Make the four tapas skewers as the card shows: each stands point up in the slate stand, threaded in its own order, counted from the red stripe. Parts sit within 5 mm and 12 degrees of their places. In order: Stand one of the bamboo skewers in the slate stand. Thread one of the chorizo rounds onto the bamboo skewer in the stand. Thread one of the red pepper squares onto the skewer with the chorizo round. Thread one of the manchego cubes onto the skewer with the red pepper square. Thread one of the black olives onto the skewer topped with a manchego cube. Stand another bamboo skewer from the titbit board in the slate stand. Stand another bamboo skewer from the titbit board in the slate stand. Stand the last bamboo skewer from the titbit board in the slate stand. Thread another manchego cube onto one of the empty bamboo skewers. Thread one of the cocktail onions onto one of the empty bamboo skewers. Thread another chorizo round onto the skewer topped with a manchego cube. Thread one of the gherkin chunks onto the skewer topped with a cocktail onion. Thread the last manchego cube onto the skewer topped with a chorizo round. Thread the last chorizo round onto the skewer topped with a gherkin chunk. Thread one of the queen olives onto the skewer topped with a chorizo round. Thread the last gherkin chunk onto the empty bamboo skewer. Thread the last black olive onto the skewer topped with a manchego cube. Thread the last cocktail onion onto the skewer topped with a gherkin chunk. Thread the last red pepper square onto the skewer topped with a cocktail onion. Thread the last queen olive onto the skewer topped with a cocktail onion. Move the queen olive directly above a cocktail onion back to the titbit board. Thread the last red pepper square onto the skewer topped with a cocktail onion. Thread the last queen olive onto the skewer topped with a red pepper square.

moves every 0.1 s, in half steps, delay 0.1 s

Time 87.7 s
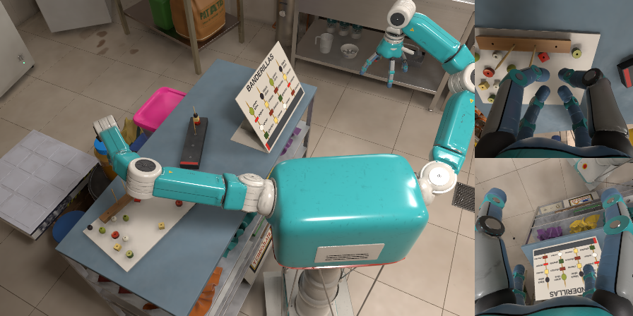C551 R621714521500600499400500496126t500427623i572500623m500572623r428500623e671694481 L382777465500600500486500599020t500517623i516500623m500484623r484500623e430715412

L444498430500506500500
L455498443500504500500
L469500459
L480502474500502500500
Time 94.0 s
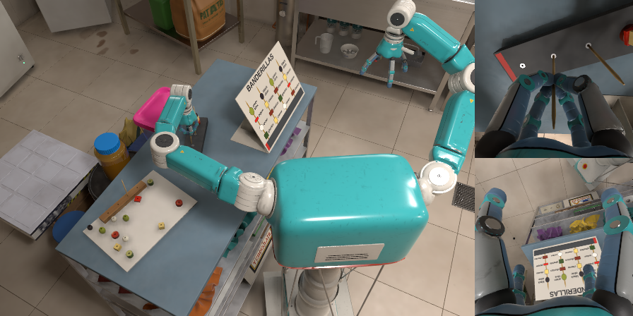C551 R620714521500600499400500496126t500427623i572500623m500572623r428500623e671694481 L441792527500600500462499592001t500507624i508500623m500493624r493500623e436734455

hold
L503498497
L505502495
L505502495
L503500497
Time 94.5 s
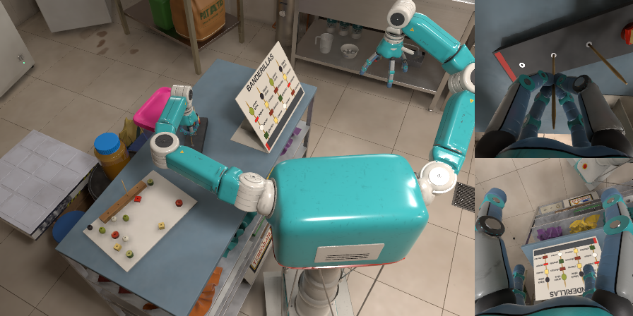C551 R620714521500600499400500496126t500427623i572500623m500572623r428500623e671694481 L441793527500600501462499592001t500507624i508500623m500493624r493500623e436734455

L502498499498500499500
L501498498
hold
hold
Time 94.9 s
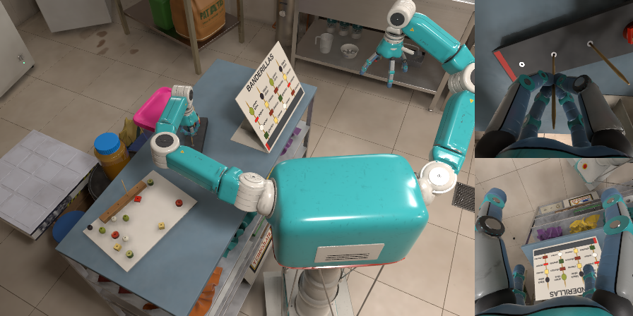C551 R621714521500600499400500496126t500427623i572500623m500572623r428500623e671694481 L441793527500600500462500592001t500507624i508500623m500493624r493500623e436735455

L501498498
L502500501
L502502501
L501504498
L499506498
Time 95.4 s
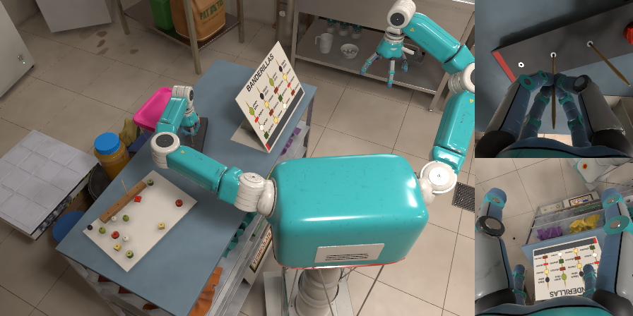C551 R621714521500600499400500496126t500427623i572500623m500572623r428500623e671694481 L442794527500600500462500592001t500507624i508500623m500493624r493500623e436735455

L501506498
L501502498
hold
hold
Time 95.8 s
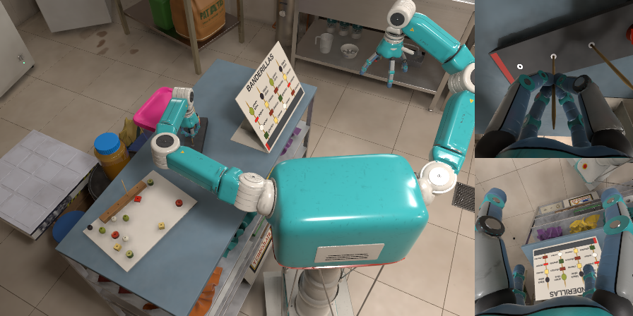C551 R621714521500600499400500496126t500427623i572500623m500572623r428500623e671694481 L442796527500600500462500592001t500507624i508500623m500493624r493500623e436736455

L505500495
L510504494
L508508494
L505512495
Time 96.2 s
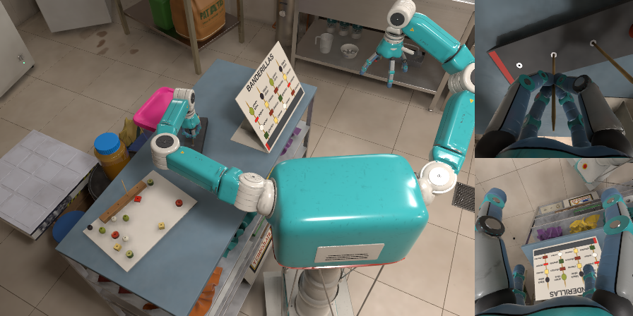C551 R621714521500600499400500496126t500427623i572500623m500572623r428500623e671694481 L443797526500600500462500592001t500507623i508500623m500493624r493500623e436736455

L503512497
L501512498i498501499m500503498
L501508498t500499500i499500500m500501500r501500500
Lt500501500i500500499m500499501r498500501
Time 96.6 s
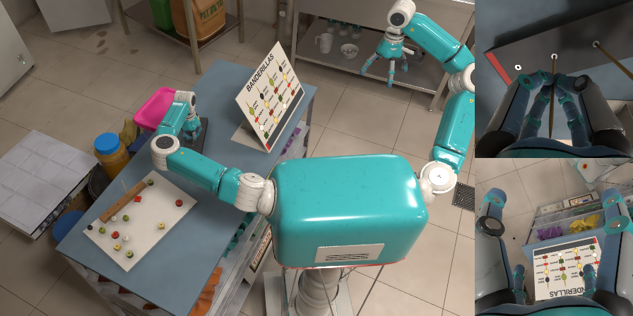C551 R620714521500600499400500496126t500427623i572500623m500572623r428500623e671694481 L443800526500600500462500592001t500507624i510500624m500494624r493500623e436737455

Lt500502499i500500499m500497500r497500500
Lt500503500i502500499m500496500r496500500
Lt500504500i503500500m500495500r495500500
Lt500506500i505500500m500493500r495500500
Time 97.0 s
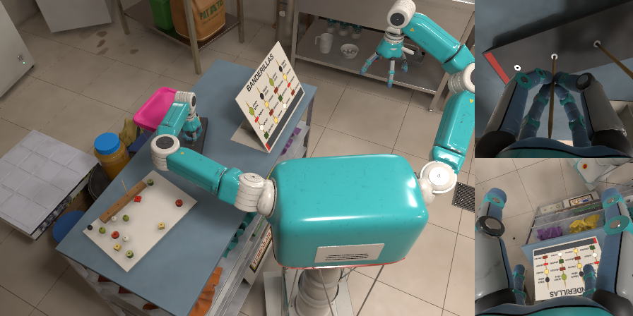C551 R620714521500600499400500496126t500427623i572500623m500572623r428500623e671694481 L443800526500600500462500592009t500512624i513500623m500489624r489500623e436737455

Lt500504499i505500500m500495499r496500500
Li501500500
hold
Li499500500
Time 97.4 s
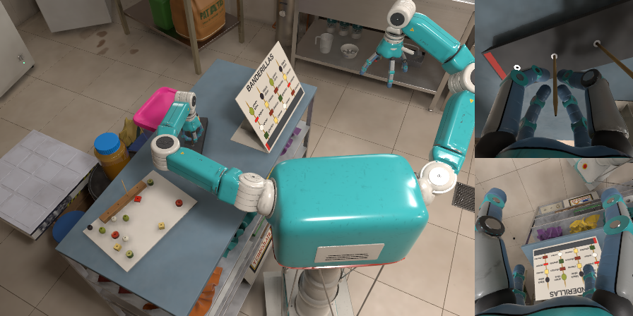C551 R620714521500600499400500496126t500427623i572500623m500572623r428500623e671694481 L443800526500600500462500592016t500515623i515500623m500485623r486500623e436737455

hold
hold
L501474498
L501450498
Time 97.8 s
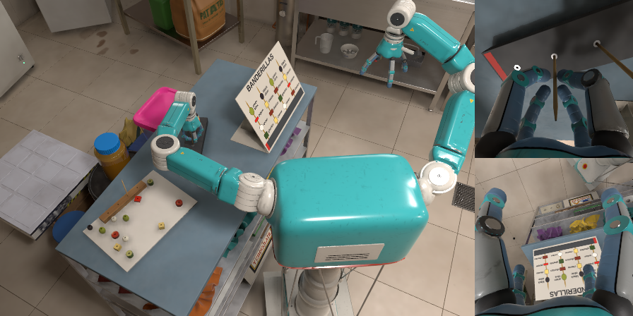C551 R620714521500600499400500496126t500427623i572500623m500572623r428500623e671694481 L443797526500600500462500592017t500515623i515500623m500485623r486500623e436737455

L501420498
L498404493
L476416473500504500500
L451442450500508500500r499500500
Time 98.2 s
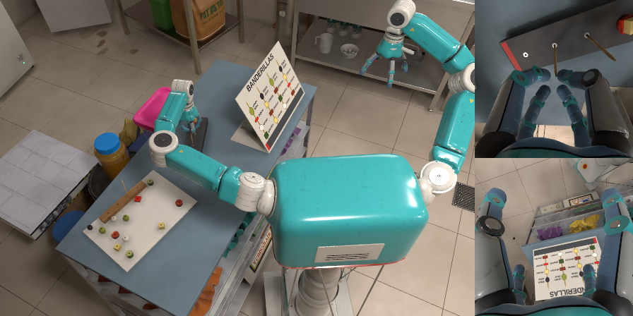C551 R621715521500600499400500496126t500427623i572500623m500572623r428500623e671694481 L441782524500600500463500593017t500515623i515500623m500485623r486500623e435730452

L433468431500510500500
L425486423500510500500t500501500i501500500
L423494422500510500500
L423496422500510500500m500499500r499500500
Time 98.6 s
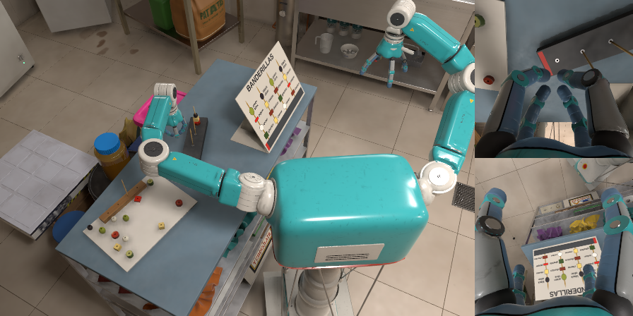C551 R620714521500600499400500496126t500427623i572500623m500572623r428500623e671694481 L426778509500600500470500595017t500515623i515500623m500485623r485500623e430725436

L421496422500510500500
L422496420500510500500i501500500
L424496420500510500500
L423494422500510500500t500501500m500499500r499500500
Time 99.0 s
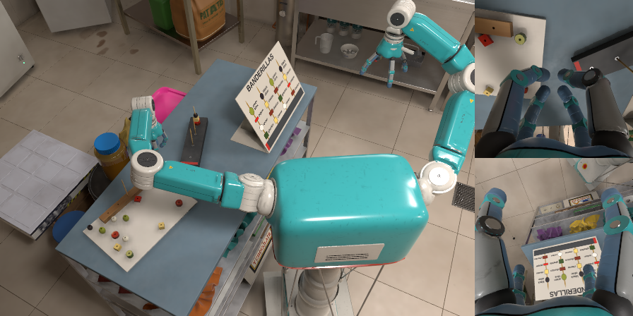C551 R620714521500600499400500496126t500427623i572500623m500572623r428500623e671694481 L409778492500600500477500597018t500516623i516500623m500484623r484500623e429719422

L421494422502510501500
L423496422502510501500
L425496425500510500500
L428496428500510500500
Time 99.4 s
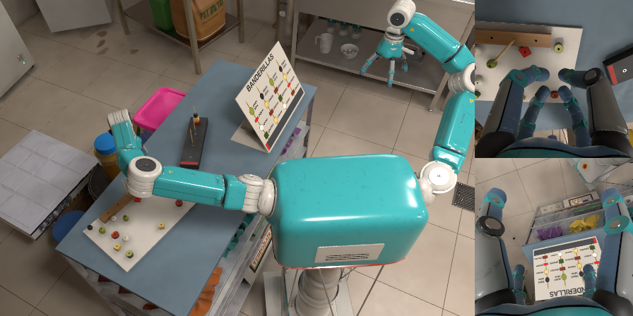C551 R621714521500600499400500496126t500427623i572500623m500572623r428500623e671694481 L391777473500600500485500599020t500517623i516500623m500483623r483500623e430715413

L438498438499508502500
L449498450499506502500
L466500464500504500500
L479500476500502500500
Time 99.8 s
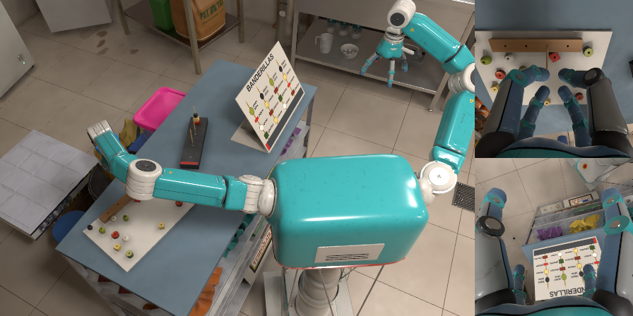C551 R620714521500600499400500496126t500427623i572500623m500572623r428500623e671694481 L381778463500600500489500599020t500517623i516500623m500483623r483500623e430714411

L490500489
L497498495
hold
hold
hold
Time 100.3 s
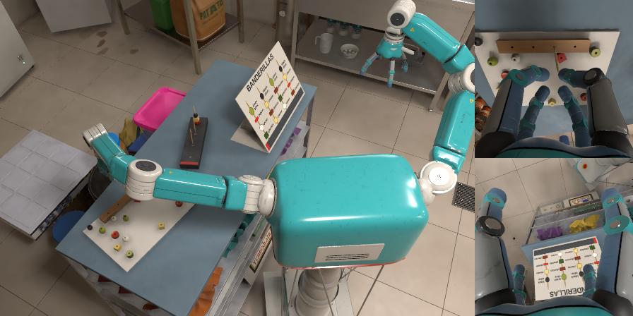C551 R621714521500600499400500496126t500427623i572500623m500572623r428500623e671694481 L380778463500600500490500599020t500517623i516500623m500483623r483500623e430714411

hold
L506516502
L512538503
L510560503
L504570501
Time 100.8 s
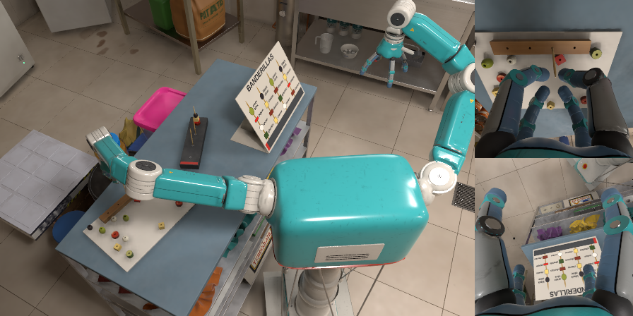C551 R621714521500600499400500496126t500427623i572500623m500572623r428500623e671694481 L382788463500600500490500599020t500517623i516500623m500483623r483500623e430715412

L500568500
L500554500t500497500i495500500m500504500r504500500
L501536498t500496500m500505500r505500500
L501520498i494500500m500505500r505500500
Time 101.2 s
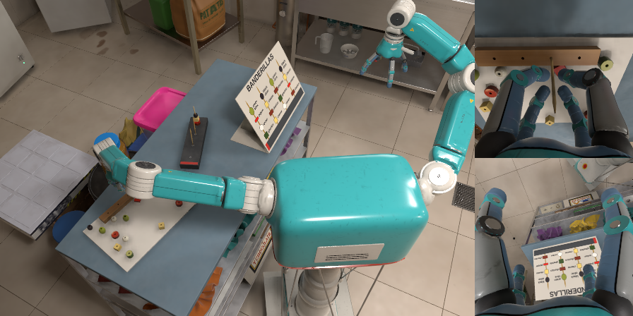C551 R620714521500600499400500496126t500427623i572500623m500572623r428500623e671694481 L382798463500600500490500599016t500514623i514500624m500486623r486500623e428719414

L499508498t500496501i494500500m500506500r505500500
Lt500496501i494500500m500506500r505500500
Lt500495500i494500500m500506500r506500500
Lt500494499i494500499m500506499r506500499
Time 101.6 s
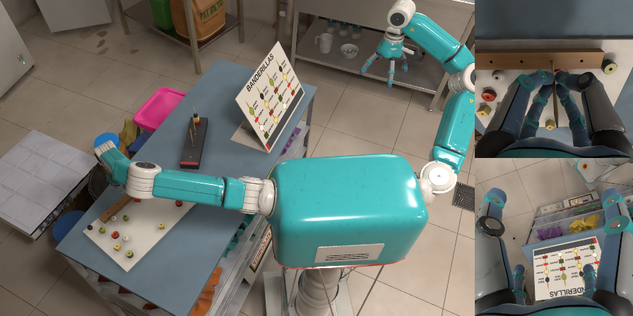C551 R620714521500600499400500496126t500427623i572500623m500572623r428500623e671694481 L382800463500600500490500599005t500510624i508500624m500491624r491500624e428719415

Lt500494499i495500499m500506499r506500499
L501492498t500496500i497500499m500503499r502500499
L501476498t500499499i495500498m500504498r504500498
L500454500
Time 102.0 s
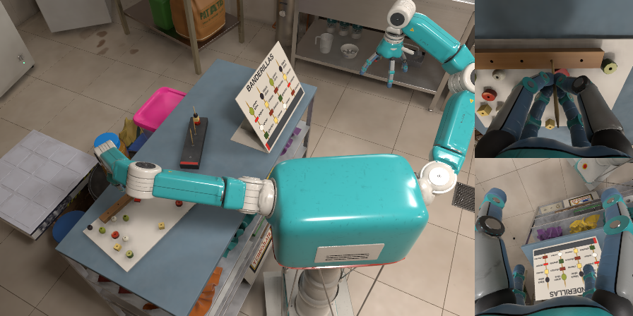C551 R620714521500600499400500496126t500427623i572500623m500572623r428500623e671694481 L382797463500600500490500599001t500508624i507500625m500493624r492500624e428719414

L502432501
L509422504500498500500m500503498
L533428525500494500500
L558446546500490500500
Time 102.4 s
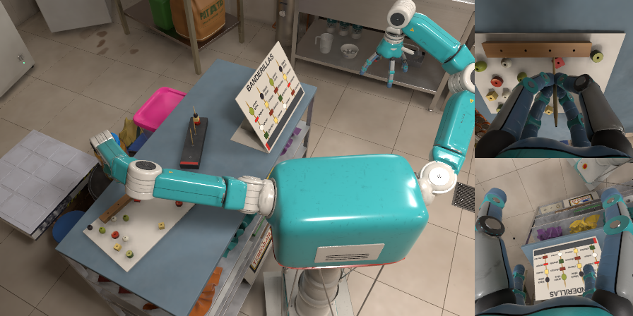C551 R620714520500600499400500496126t500427623i572500623m500572623r428500623e671694481 L385784466500600500488500599001t500508623i506500625m500493624r492500624e430714411

L573470560498488499500
L580488564499488498500
L584496567501488498500
L584498567500490500500
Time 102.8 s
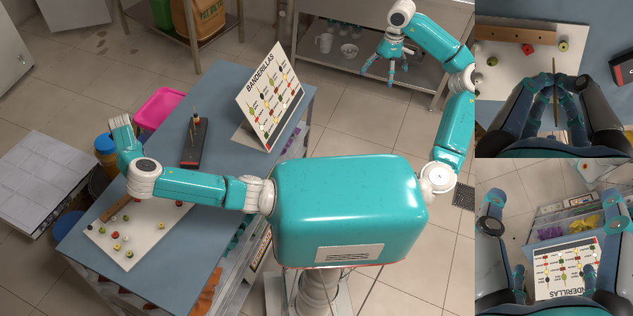C551 R620714521500600499400500496126t500427623i572500623m500572623r428500623e671694481 L402780480500600500479500598001t500508623i506500625m500493624r492500624e430715414

L584496567500490500500
L582496567501488498500
L582496567501488498500e497522551
L584498567500488500500e501518558
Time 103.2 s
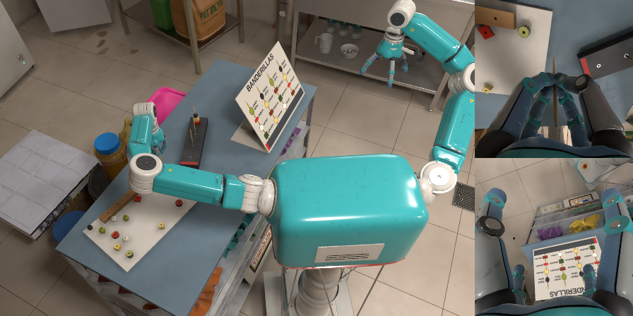C551 R620714521500600499400500496126t500427623i572500623m500572623r428500623e671694481 L419780495500600500471500596001t500508623i506500625m500493624r492500624e428720423

L584498567500488500500
L579504562500490500500
L565520552500490500500
L548536537501492498500
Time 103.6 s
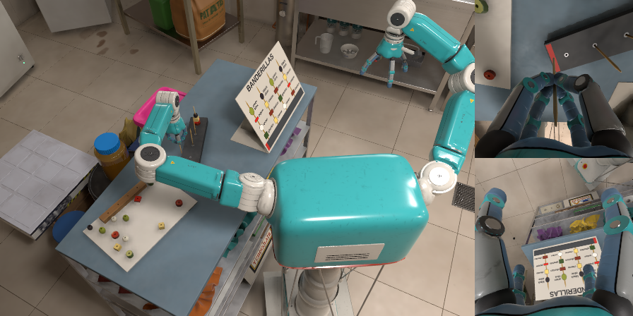C551 R621714521500600499400500496126t500427623i572500623m500572623r428500623e671694481 L436783508500600500463500593001t500508623i506500625m500493624r492500624e430725436

L526542519
L507540504
L499528498
L501514498
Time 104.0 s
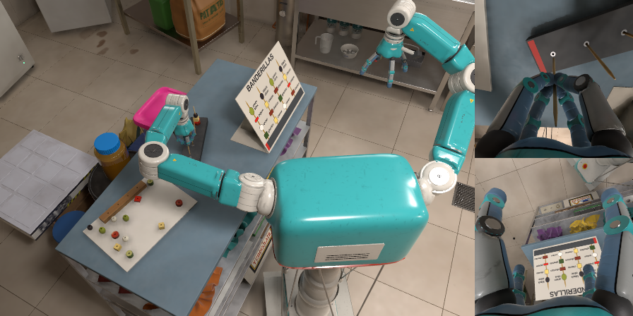C551 R620714521500600499400500496126t500427623i572500623m500572623r428500623e671694481 L439791511500600500462500592001t500508623i506500625m500493624r492500624e430729440

L501504498
hold
hold
L499500498
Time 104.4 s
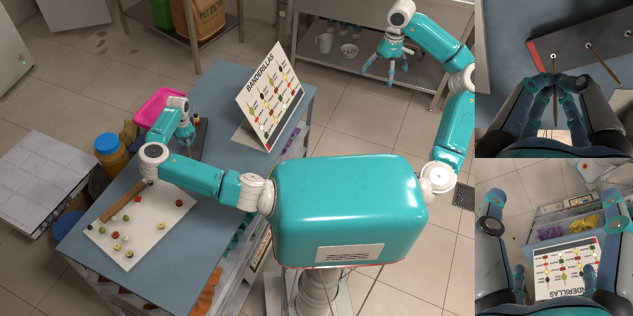C551 R620714521500600499400500496126t500427623i572500623m500572623r428500623e671694481 L439792511501600500462500592001t500508623i506500625m500493624r492500624e430729440

L499504498
L501504498
hold
hold
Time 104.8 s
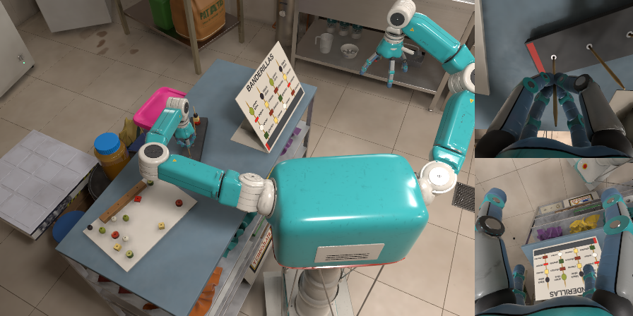C551 R621714521500600499400500496126t500427623i572500623m500572623r428500623e671694481 L439794511501600500462500592001t500508623i506500625m500493624r492500624e430730440

hold
L498496499
L498498499
L501500498
L501502498
L501504498
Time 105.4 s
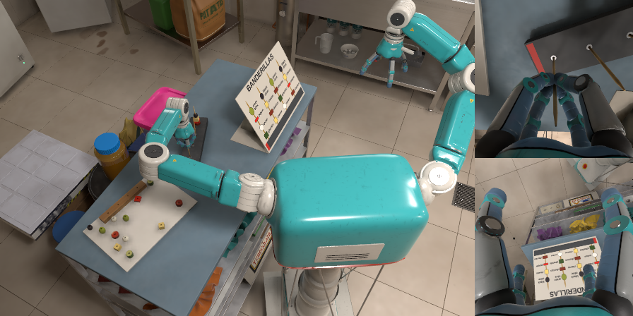C551 R621714521500600499400500496126t500427623i572500623m500572623r428500623e671694481 L439794511501600500462500592001t500508623i506500625m500493624r492500624e430730440

L501506498
L501504498
hold
hold
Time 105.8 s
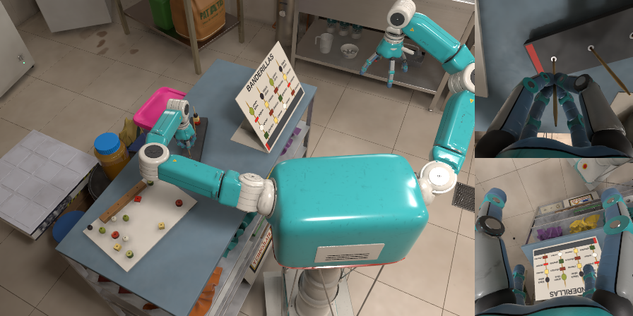C551 R620714521500600499400500496126t500427623i572500623m500572623r428500623e671694481 L439796511501600500462500592001t500508623i506500625m500493624r492500624e430730440

hold
L505500495
L512504493
L512510493
L508512494
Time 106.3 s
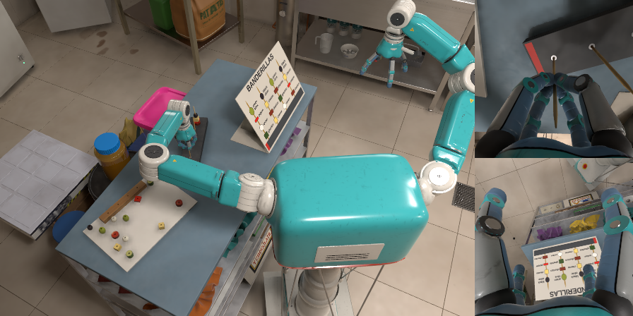C551 R621714521500600499400500496126t500427623i572500623m500572623r428500623e671694481 L441797510501600500462500592001t500508623i506500625m500493624r492500624e430731440

L503512497
L502510499i497500498m500502499r503500498
L502508499t500499499i499500499m500500501r501500499
Lt500500499i501500500m500498501r499500501
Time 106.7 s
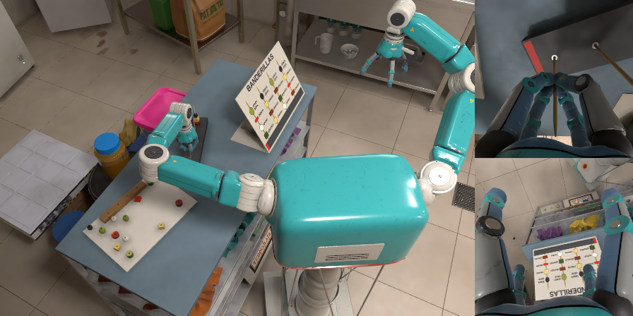C551 R621714521500600499400500496126t500427623i572500623m500572623r428500623e671694481 L441800510500600500462500592002t500509624i507500625m500494624r493500623e430731440

Lt500502500i501500500m500497500r497500501
Lt500503500i502500499m500496499r496500500
Lt500504500i503500499m500495500r495500500
Lt500506500i508500499m500493500r493500500
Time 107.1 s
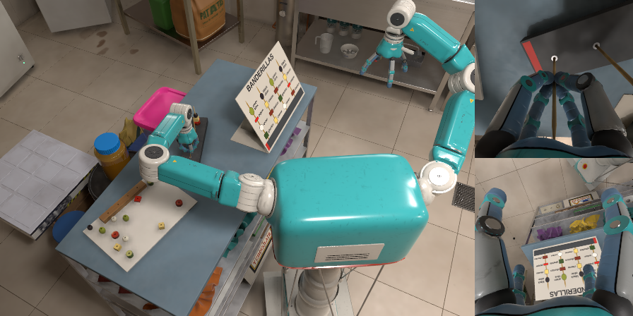C551 R620714521500600499400500496126t500427623i572500623m500572623r428500623e671694481 L441800510501600500462500592007t500511623i509500624m500491623r490500624e430732440

Lt500504500i507500499m500495500r495500500
Lt500501500i504500500
Li501500500
hold
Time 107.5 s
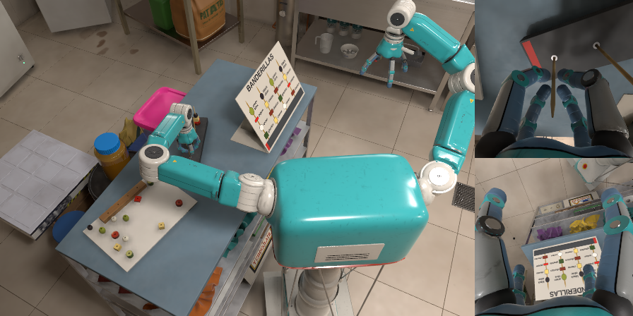C551 R621714521500600499400500496126t500427623i572500623m500572623r428500623e671694481 L441800510501600500462500592016t500515623i515500624m500485623r485500624e430732440

hold
L501474498
L501450498
L501422498
L498408491t500501500
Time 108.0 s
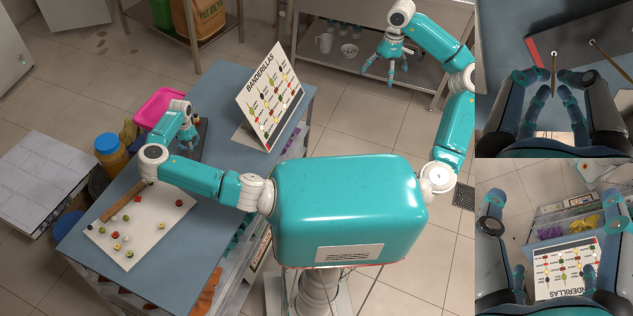C551 R620714521500600499400500496126t500427623i572500623m500572623r428500623e671694481 L441791510501600500462500592016t500514623i515500624m500485623r485500624e430729439

L489426462499502502500
L481462431499504502500t500502500i501500500m500498500r499500500
L474494409500506500500
L472514400501508498500t500502500i503500500m500497500r497500500
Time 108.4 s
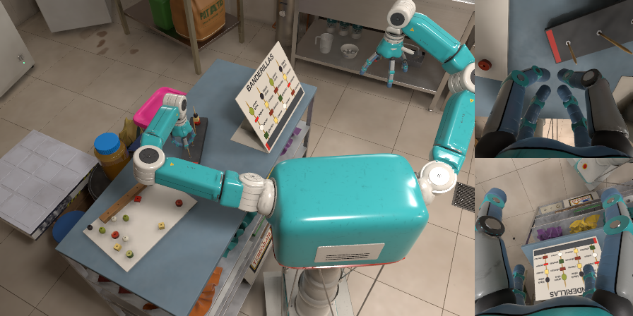C551 R620714521500600499400500496126t500427623i572500623m500572623r428500623e671694481 L438782497500600500464500593019t500516623i516500624m500484623r484500624e429721426

L471522397500508500500t500502500
L471524397500506500500t500503500i503500500m500497500r497500500
L471524397500506500500
L471524397500506500500t500503500i503500500m500497500r497500500e528458425
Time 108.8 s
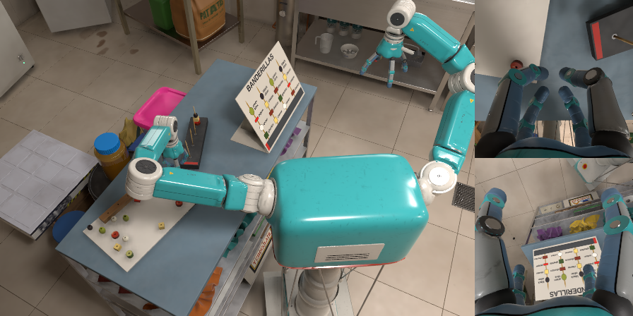C551 R620714521500600499400500496126t500427623i572500623m500572623r428500623e671694481 L431788475500600500469499595024t500519623i519500624m500481623r481500624e432710407

L471522397500506500500e530464431
L470522399500506500500t500502500i502500500m500498500r497500500e533466438
L470524399498506499500e533468445
L470524399500506500500m500499500
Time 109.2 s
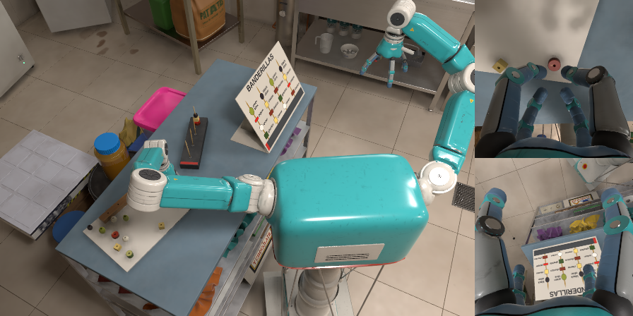C551 R621714521500600499400500496126t500427623i572500623m500572623r428500623e671694481 L424794450500600500474500597029t500521623i521500624m500479623r478500624e439702393

L472526402500506500500
L475528407500506500500
L478532424500506500500
L483534446500504500500
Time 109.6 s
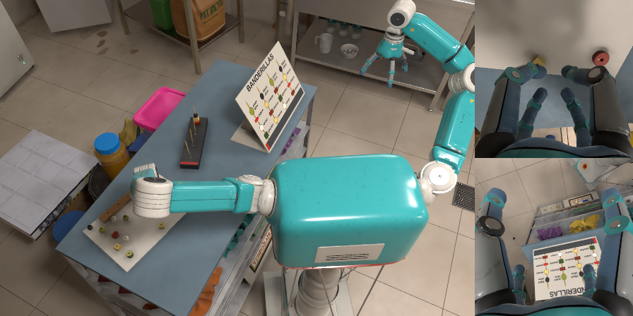C551 R621714520500600499400500496126t500427623i572500623m500572623r428500623e671694481 L420800434500600501478500598030t500522623i521500624m500479623r478500624e444698386

L490530468
L496522484
L499512496
hold
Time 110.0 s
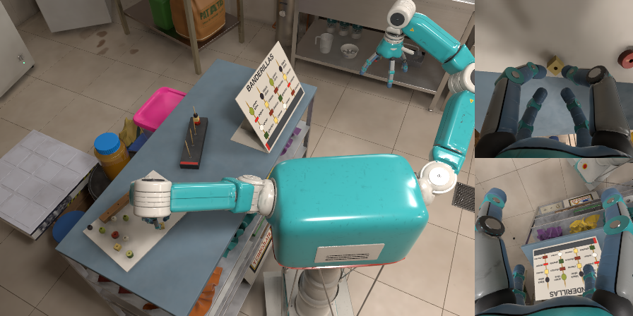C551 R620714521500600499400500496126t500427623i572500623m500572623r428500623e671694481 L419806429500600500479500598030t500522623i521500624m500479623r478500624e443699387

hold
hold
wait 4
L499514502
L501532504e481518518
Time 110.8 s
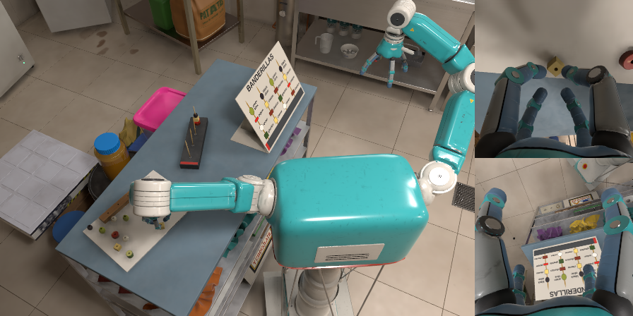C551 R621714521500600499400500496126t500427623i572500623m500572623r428500623e671694481 L418806430500600500479500598030t500522623i521500624m500479623r478500624e443700388

L501540504e478520521
L501536502t500495500i495500500m500504500r505500500e480518522
L502526499i494500500m500505500r506500500e487512517
L502514501t500494500i494500500m500505500r506500500e493508511
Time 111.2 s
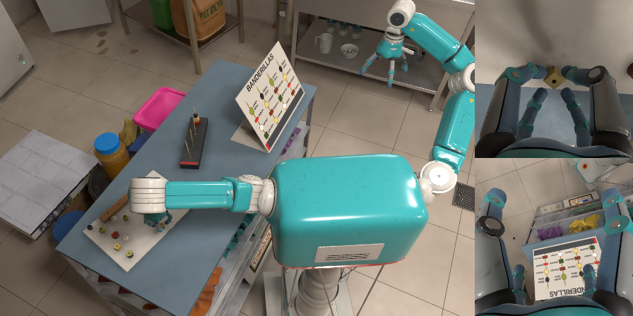C551 R620714521500600499400500496126t500427623i572500623m500572623r428500623e671694481 L419814430501600500479500598026t500519623i519500624m500480623r480500624e439704392

L500506500t500494500i494500500m500506500r507500500
Lt500495500i494500500m500506500r507500500
Lt500498499i498500499m500501499r503500499
Lt500495497i492500495m500508496r509500495
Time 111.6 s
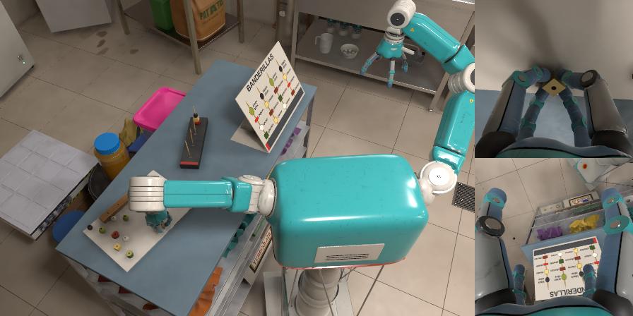C551 R621714521500600499400500496126t500427623i572500623m500572623r428500623e671694481 L419816431500600500479500598017t500515624i515500625m500484624r484500625e438704392

L499494498t500491494i486500491m500514492r515500491
L501476498t500488493i482500489m500518490r518500489
L501452502500502500500t500489494i483500491m500517491
L507432520500504500500
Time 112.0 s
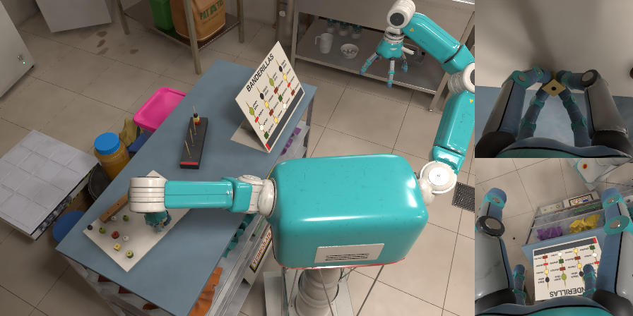C551 R620714521500600499400500496126t500427623i572500623m500572623r428500623e671694481 L419811431500600500480500598015t500513622i514500623m500485623r486500623e440702390

L512424542500504500500r517500491
L517436569500506500500
L522454588500508500500
L524464599500510500500e470526536
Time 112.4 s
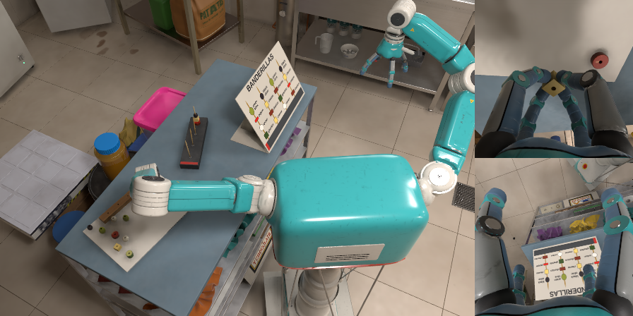C551 R621714520500600499400500496126t500427623i572500623m500572623r428500623e671694481 L422799444500600500484500599015t500513622i514500623m500485623r486500623e441701390

L523466601500510500500
L524466599500510500500
L524466597500508500500
L524466599500508500500
